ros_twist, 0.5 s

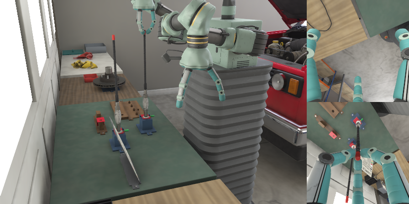R 429 -55 492, 0 -1 -100, -25 97 -1, 12, tips 0 -14 146, 12 7 146, -12 7 146. L 444 443 345, 0 0 -100, 0 -100 0, 142, tips 0 82 147, 71 -41 147, -71 -41 147. Base. Camera 840 1120 617, -34 -87 -35, -93 36 0

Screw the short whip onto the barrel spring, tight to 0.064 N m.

right_twist: {linear: {x: -0.001, y: 0.000, z: -0.001}, angular: {x: 0.00, y: 0.01, z: 2.12}}
right_gripper: {position: 0.014}
right_thumb: {thumb_x: 0.000, thumb_y: -0.003, thumb_z: 0.000}
right_index: {index_x: 0.000, index_y: 0.000, index_z: 0.000}
right_middle: {middle_x: -0.003, middle_y: 0.001, middle_z: 0.000}
left_twist: {linear: {x: 0.000, y: 0.000, z: 0.000}, angular: {x: 0.00, y: 0.00, z: 0.00}}
left_gripper: {position: 0.142}
left_thumb: {thumb_x: 0.000, thumb_y: 0.000, thumb_z: 0.000}
left_index: {index_x: 0.000, index_y: 0.000, index_z: 0.000}
left_middle: {middle_x: 0.000, middle_y: 0.000, middle_z: 0.000}
cmd_vel: {linear: {x: 0.000, y: 0.000}, angular: {z: 0.000}}
